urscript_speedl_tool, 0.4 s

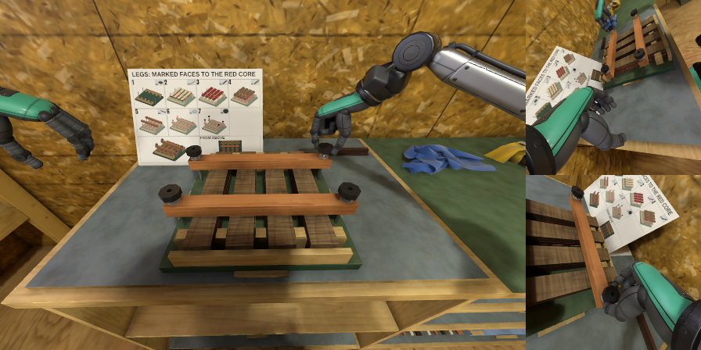R 157 220 387, 3 100 -3, -72 4 69, 18, tips 15 24 124, 15 69 125, 6 45 63, -10 43 56, -21 42 51. L -390 183 283, 0 100 0, -90 0 -44, 55, tips 15 -12 124, 21 -82 126, 4 -81 125, -13 -82 122, -28 -84 109. Base. Head 0 26. Camera 741, 0 63 78, 100 0 0

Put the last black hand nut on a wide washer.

speedl(in_tool([0.000, -0.001, 0.012, 0.00, 0.00, 0.00]), a=5) # right
rq_move(246) # right
set_thumb([-0.002, -0.016, 0.004]) # right
set_index([-0.004, 0.017, 0.005]) # right
set_middle([0.000, 0.000, 0.000]) # right
set_ring([0.000, 0.000, 0.000]) # right
set_little([0.000, 0.000, 0.000]) # right
speedl(in_tool([0.000, 0.000, 0.000, 0.00, 0.00, 0.00]), a=5) # left
rq_move(110) # left
set_thumb([0.000, 0.000, 0.000]) # left
set_index([0.000, 0.000, 0.000]) # left
set_middle([0.000, 0.000, 0.000]) # left
set_ring([0.000, 0.000, 0.000]) # left
set_little([0.000, 0.000, 0.000]) # left
set_base([0.000, 0.000, 0.000])
set_head([0.00, 0.00])
